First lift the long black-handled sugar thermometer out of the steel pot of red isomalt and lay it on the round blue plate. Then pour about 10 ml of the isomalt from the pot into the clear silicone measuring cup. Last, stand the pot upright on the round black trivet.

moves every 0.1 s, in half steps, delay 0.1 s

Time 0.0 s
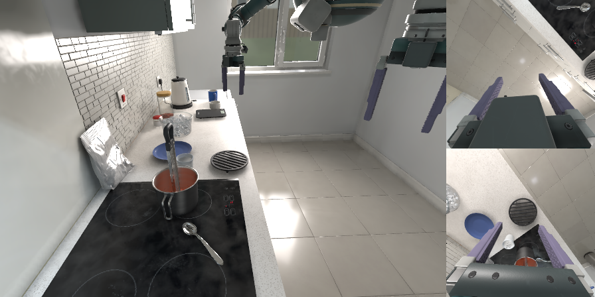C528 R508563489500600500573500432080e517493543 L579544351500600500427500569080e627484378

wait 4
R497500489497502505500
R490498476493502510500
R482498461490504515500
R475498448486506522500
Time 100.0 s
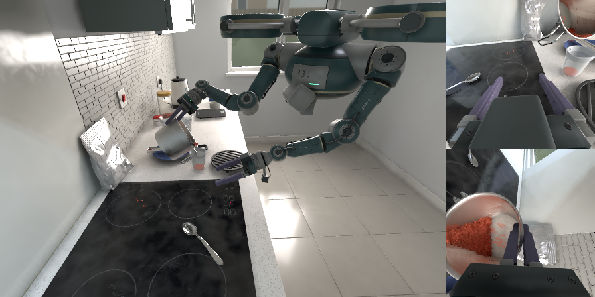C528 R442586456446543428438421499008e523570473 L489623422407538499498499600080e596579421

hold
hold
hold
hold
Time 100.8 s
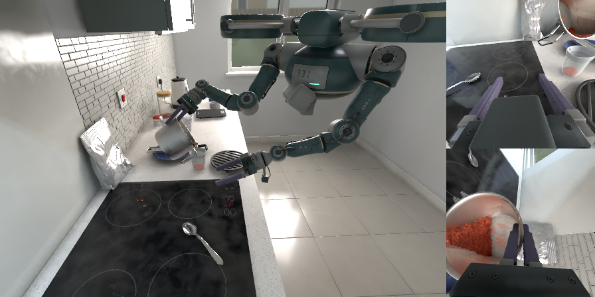C528 R442586456446543428438421499008e523570473 L489623422407538499498499600080e596579421

hold
hold
hold
hold
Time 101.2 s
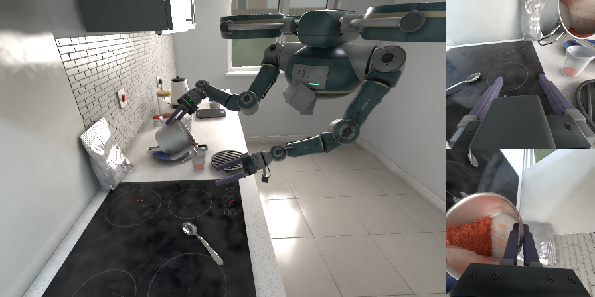C528 R442586456446543428438421499008e523570473 L489623422407538499498499600080e596579421

hold
hold
hold
hold
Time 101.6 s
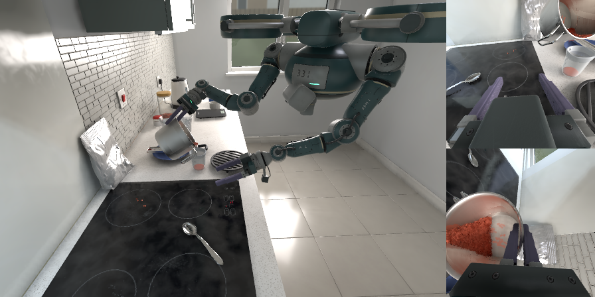C528 R442586456446543428438421499008e523570473 L489623422407538499498499600080e596579421

hold
hold
hold
hold
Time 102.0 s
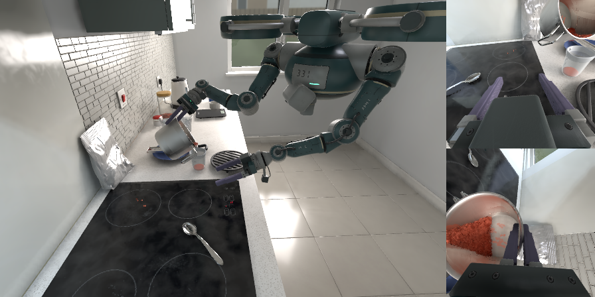C528 R442586456446543428438421499008e523570473 L489623422407538499498499600080e596579421

hold
hold
hold
hold
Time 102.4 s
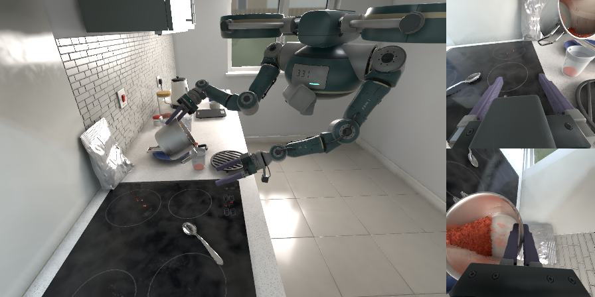C528 R442586456446543428438421499008e523570473 L489623422407538499498499600080e596579421

hold
hold
hold
hold
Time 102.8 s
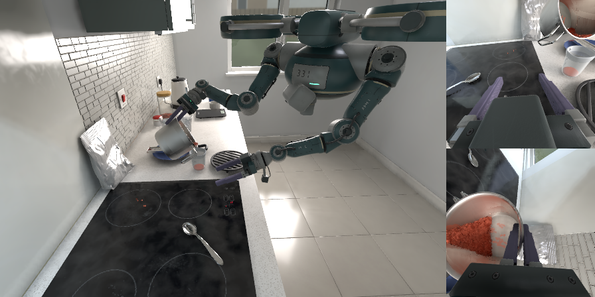C528 R442586456446543428438421499008e523570473 L489623422407538499498499600080e596579421

hold
hold
hold
hold
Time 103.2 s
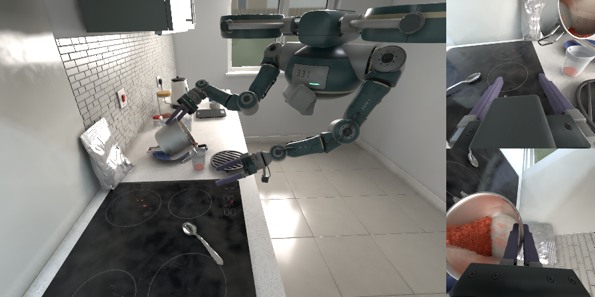C528 R442586456446543428438421499008e523570473 L489623422407538499498499600080e596579421

hold
hold
hold
hold
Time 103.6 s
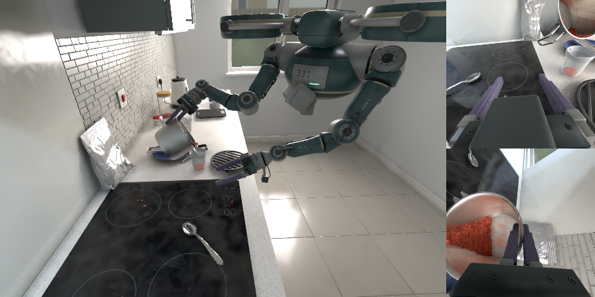C528 R442586456446543428438421499008e523570473 L489623422407538499498499600080e596579421

hold
hold
hold
hold
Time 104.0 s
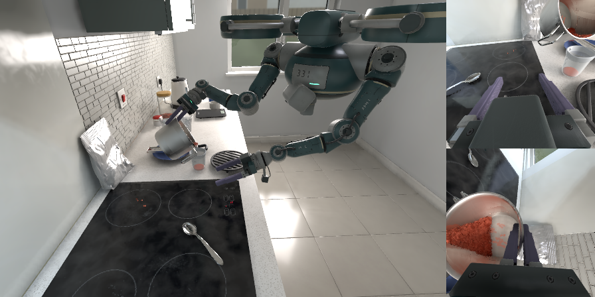C528 R442586456446543428438421499008e523570473 L489623422407538499498499600080e596579421

hold
hold
hold
hold
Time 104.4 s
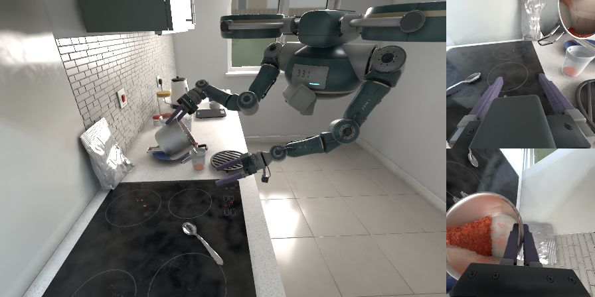C528 R442586456446543428438421499008e523570473 L489623422407538499498499600080e596579421

hold
hold
hold
hold
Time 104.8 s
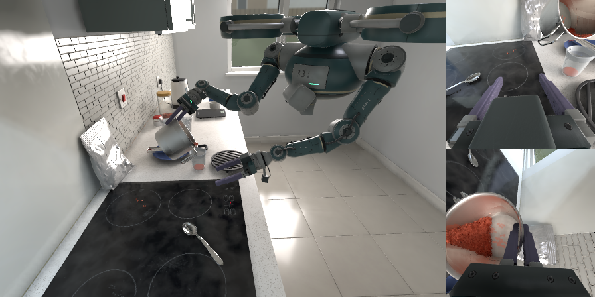C528 R442586456446543428438421499008e523570473 L489623422407538499498499600080e596579421

hold
hold
hold
hold
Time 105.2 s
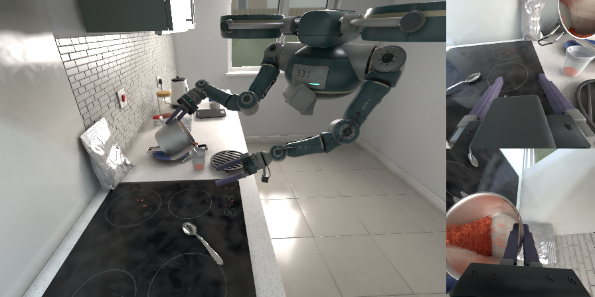C528 R442586456446543428438421499008e523570473 L489623422407538499498499600080e596579421

hold
hold
hold
hold
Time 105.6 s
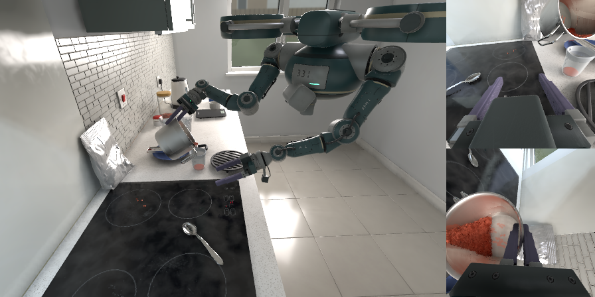C528 R442586456446543428438421499008e523570473 L489623422407538499498499600080e596579421

hold
hold
hold
hold
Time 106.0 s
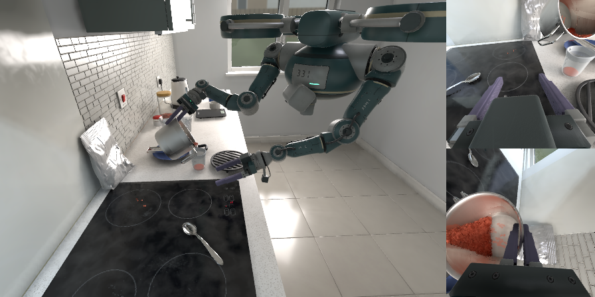C528 R442586456446543428438421499008e523570473 L489623422407538499498499600080e596579421

hold
hold
hold
hold
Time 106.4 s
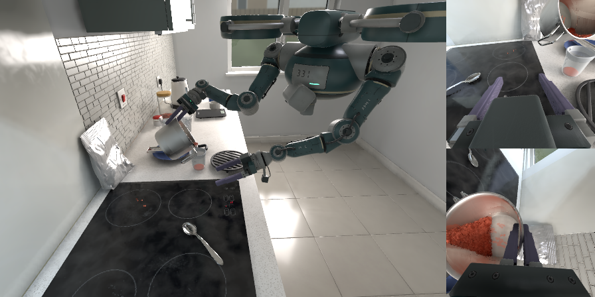C528 R442586456446543428438421499008e523570473 L489623422407538499498499600080e596579421

hold
hold
hold
hold
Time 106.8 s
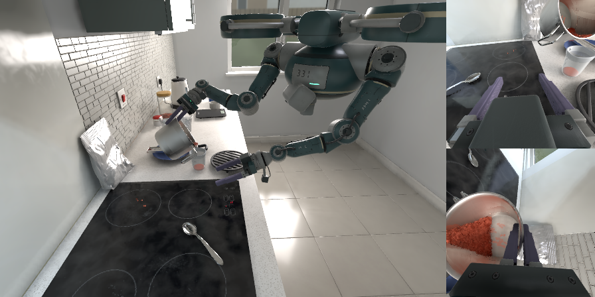C528 R442586456446543428438421499008e523570473 L489623422407538499498499600080e596579421

hold
hold
hold
hold
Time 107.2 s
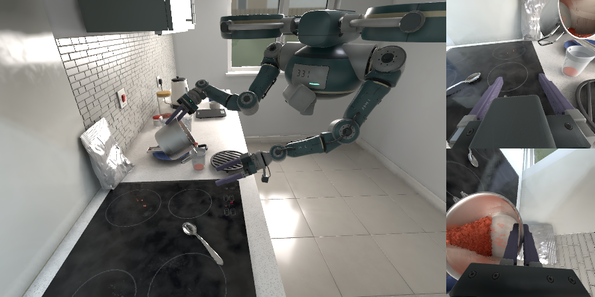C528 R442586456446543428438421499008e523570473 L489623422407538499498499600080e596579421

hold
hold
hold
hold
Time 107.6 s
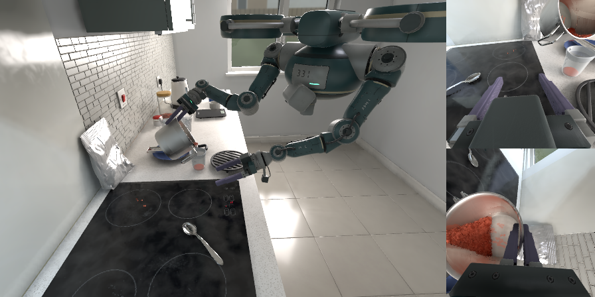C528 R442586456446543428438421499008e523570473 L489623422407538499498499600080e596579421

hold
hold
hold
hold
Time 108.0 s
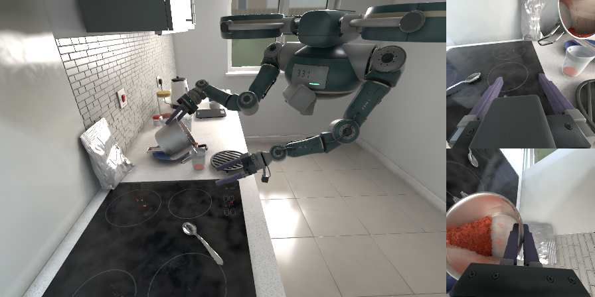C528 R442586456446543428438421499008e523570473 L489623422407538499498499600080e596579421

hold
hold
hold
hold
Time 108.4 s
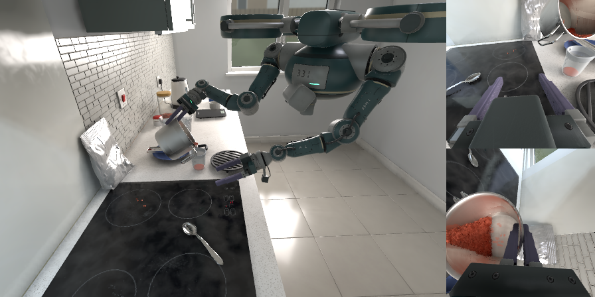C528 R442586456446543428438421499008e523570473 L489623422407538499498499600080e596579421

hold
hold
hold
hold
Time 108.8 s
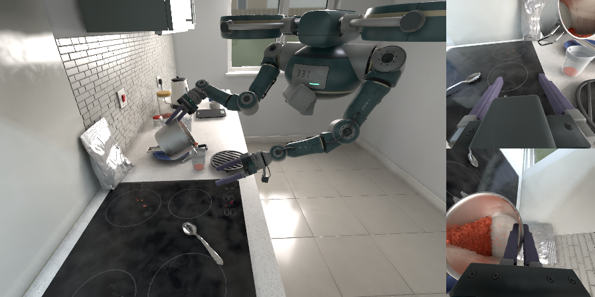C528 R442586456446543428438421499008e523570473 L489623422407538499498499600080e596579421

hold
hold
hold
hold
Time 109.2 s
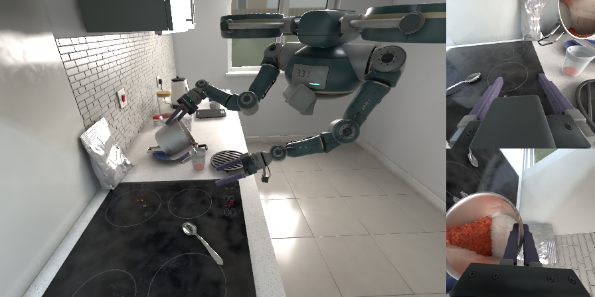C528 R442586456446543428438421499008e523570473 L489623422407538499498499600080e596579421

hold
hold
hold
hold
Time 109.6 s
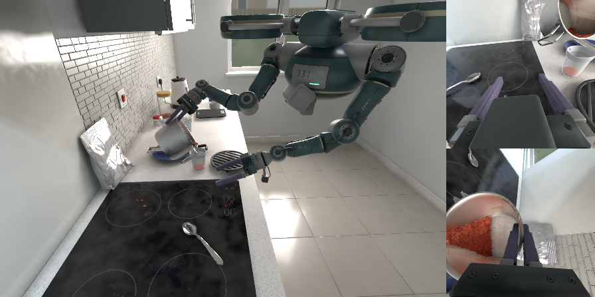C528 R442586456446543428438421499008e523570473 L489623422407538499498499600080e596579421

hold
hold
hold
hold
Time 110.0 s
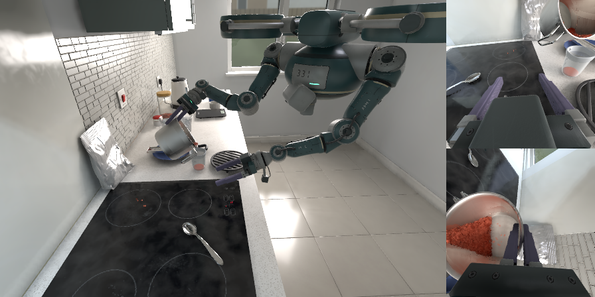C528 R442586456446543428438421499008e523570473 L489623422407538499498499600080e596579421

hold
hold
hold
hold
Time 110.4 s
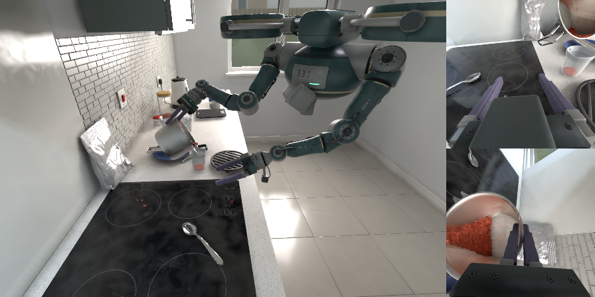C528 R442586456446543428438421499008e523570473 L489623422407538499498499600080e596579421

hold
hold
hold
hold
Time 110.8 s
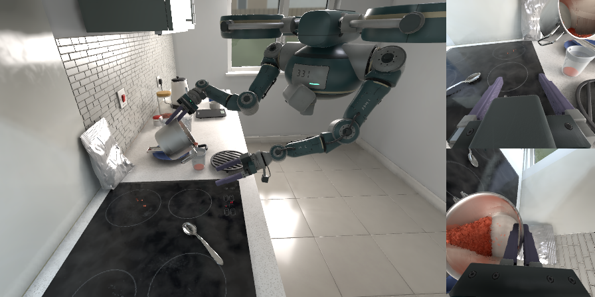C528 R442586456446543428438421499008e523570473 L489623422407538499498499600080e596579421

hold
hold
hold
hold
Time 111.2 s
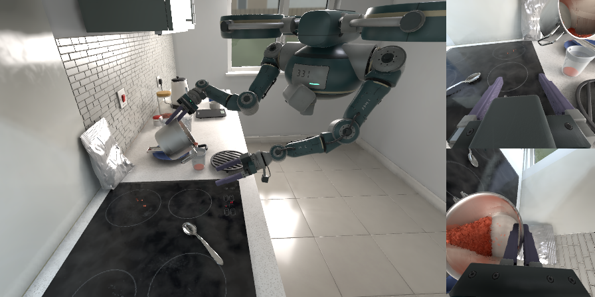C528 R442586456446543428438421499008e523570473 L489623422407538499498499600080e596579421

hold
hold
hold
hold
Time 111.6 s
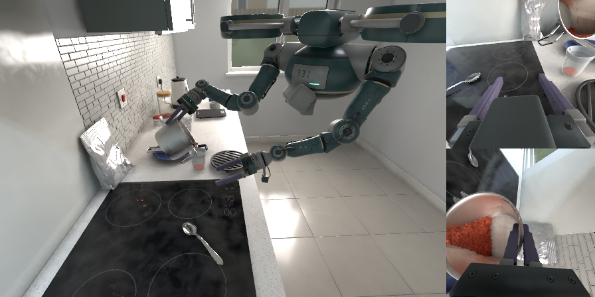C528 R442586456446543428438421499008e523570473 L489623422407538499498499600080e596579421

hold
hold
hold
hold
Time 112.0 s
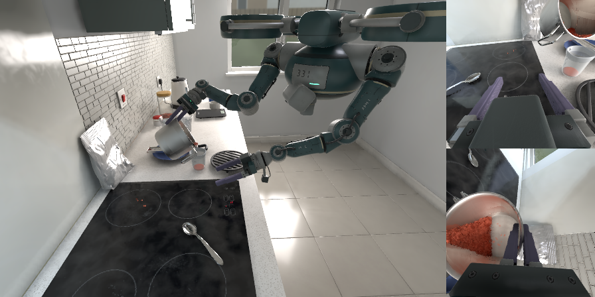C528 R442586456446543428438421499008e523570473 L489623422407538499498499600080e596579421

hold
hold
hold
hold
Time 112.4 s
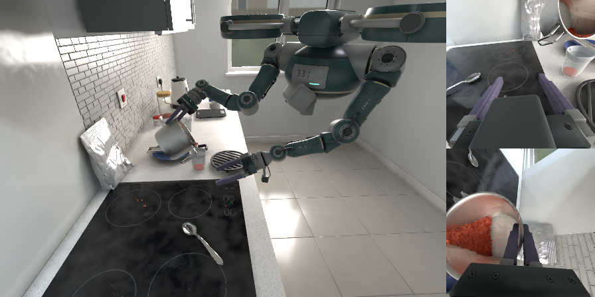C528 R442586456446543428438421499008e523570473 L489623422407538499498499600080e596579421

hold
hold
hold
hold
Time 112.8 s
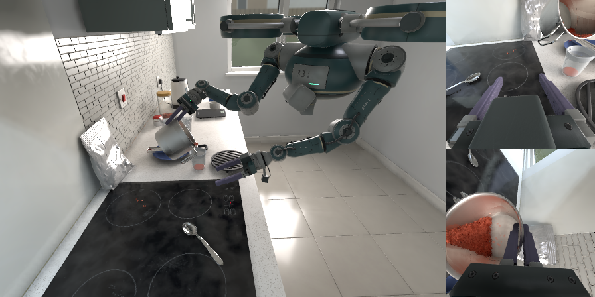C528 R442586456446543428438421499008e523570473 L489623422407538499498499600080e596579421

hold
hold
hold
hold
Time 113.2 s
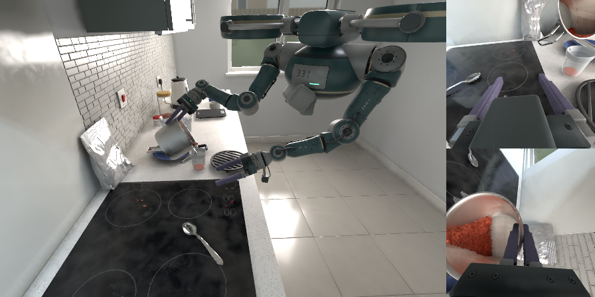C528 R442586456446543428438421499008e523570473 L489623422407538499498499600080e596579421

hold
hold
hold
hold
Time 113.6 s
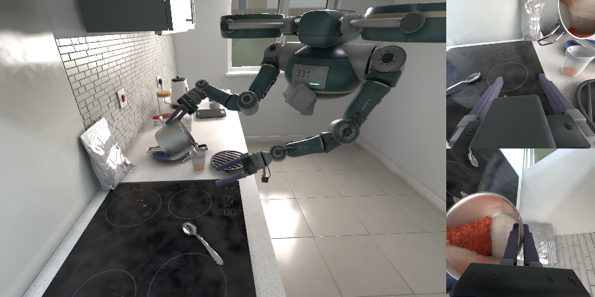C528 R442586456446543428438421499008e523570473 L489623422407538499498499600080e596579421

hold
hold
hold
hold
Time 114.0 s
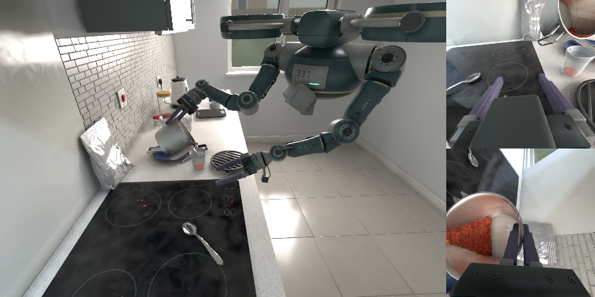C528 R442586456446543428438421499008e523570473 L489623422407538499498499600080e596579421

hold
hold
hold
hold
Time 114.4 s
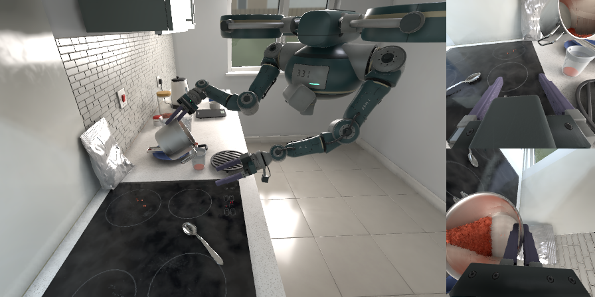C528 R442586456446543428438421499008e523570473 L489623422407538499498499600080e596579421

hold
hold
hold
hold
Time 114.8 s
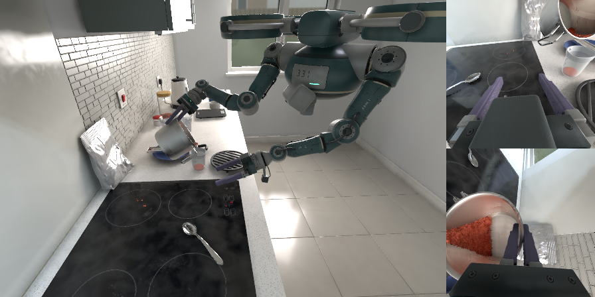C528 R442586456446543428438421499008e523570473 L489623422407538499498499600080e596579421

hold
hold
hold
hold
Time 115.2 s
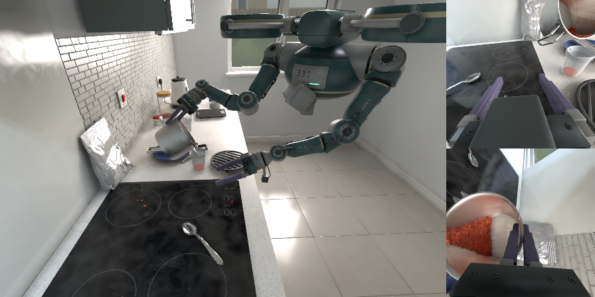C528 R442586456446543428438421499008e523570473 L489623422407538499498499600080e596579421

hold
hold
hold
hold
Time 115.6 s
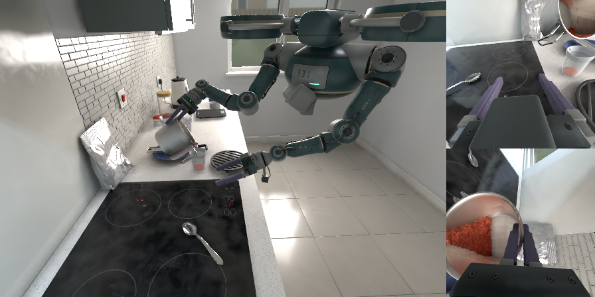C528 R442586456446543428438421499008e523570473 L489623422407538499498499600080e596579421

hold
hold
hold
hold
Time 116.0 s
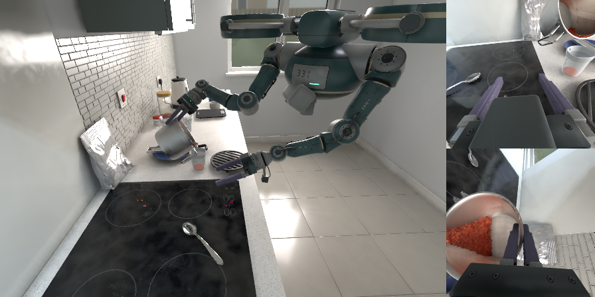C528 R442586456446543428438421499008e523570473 L489623422407538499498499600080e596579421

hold
hold
hold
hold
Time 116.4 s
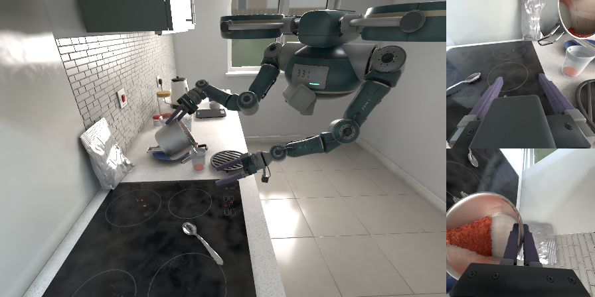C528 R442586456446543428438421499008e523570473 L489623422407538499498499600080e596579421

hold
hold
R494496499500500496500 L512492499498506499500
R486498497503500490500 L526484498499510497500
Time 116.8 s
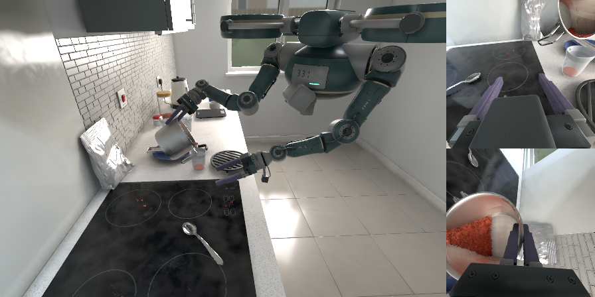C528 R442586456446543428438421499008e523570473 L489623422407538499498499600080e596579421

R477498492504500484500 L543478496498514495500
R471498491505500478500 L555474500498518495500
R468496492508500472500 L562472499499520493500
R476492494507502470500 L562472499499520493500
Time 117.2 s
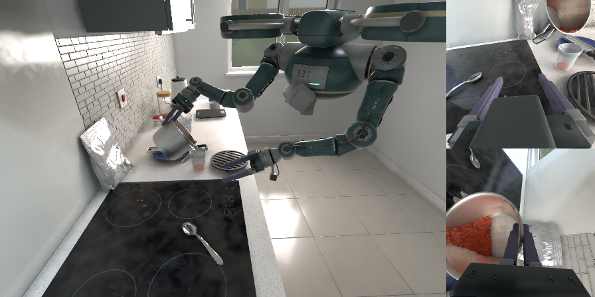C528 R438586454452551429430429496008e517566475 L498619422409541507508501600080e605578407

R496482500506508472500 L560472498499520493500
R522470505504510471500 L562472499499520493500
R547458509503514470500 L563472497499520493500
R562452511500516470500 L557472499499518493500
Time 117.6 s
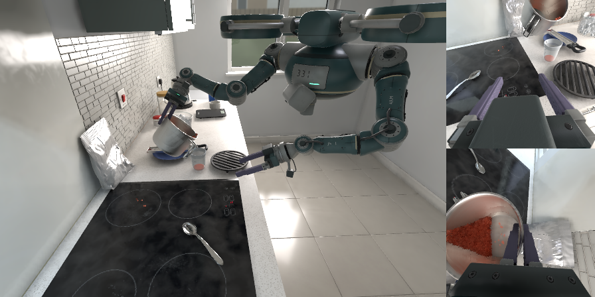C528 R437583454462565434416446496008e510559475 L512613421413546519521500598080e613569392

R560456512499514477500e512476465 L542478498498514495500
R548464512499512481500e509436446 L525484500499510497500
R544472510499510481500e508410438 L516490500501508498500
R557482512500512475500e513408446 L510494498
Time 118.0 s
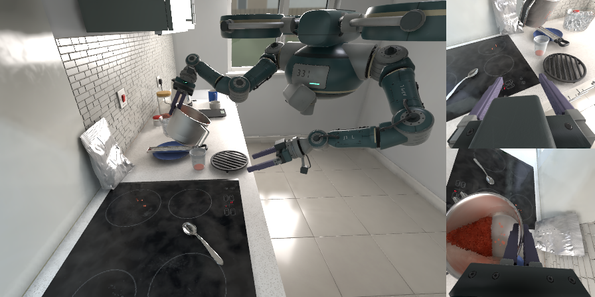C528 R450574457467572438407463506008e513547463 L522609421418550528532500595080e619559384

R568490521500514470500e518416458
R576506527499516468500e514434474
R578526533499516468500e514460482
R571546536500514470500e506476492
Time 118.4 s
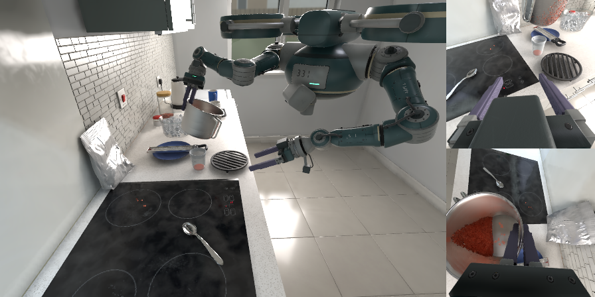C528 R464574462475577442403482517008e517534457 L523608421418550529533499594080e619558383

R565560539502512471500e498478499
R560570541501512473500e485480510
R555572541500512475500e481482515
R551576536500510475500e473484522
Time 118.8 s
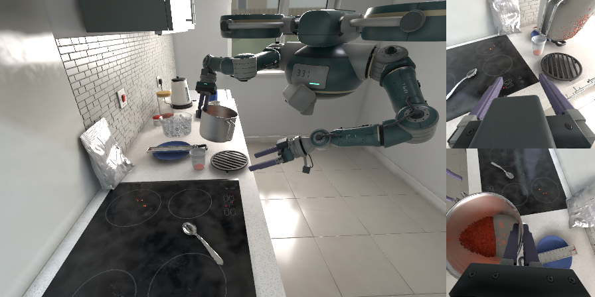C528 R476587471483581444404498527008e515531458 L523608421418550529533499594080e619558383

R547580532502510476500e471496528
R535578523500508479500e476518523
R521572516500506484500
R510558510500504487500
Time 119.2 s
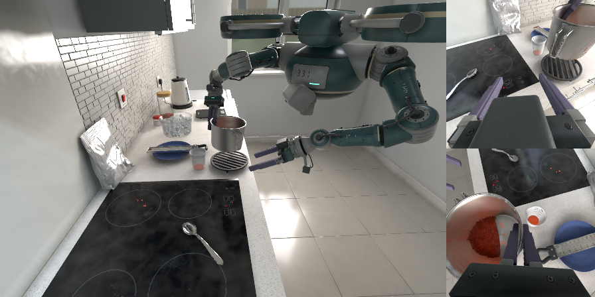C528 R485604477490583445406511533009e510534463 L523608421418550529533499594080e619558383

R506538506500504491500
R504518502
hold
hold
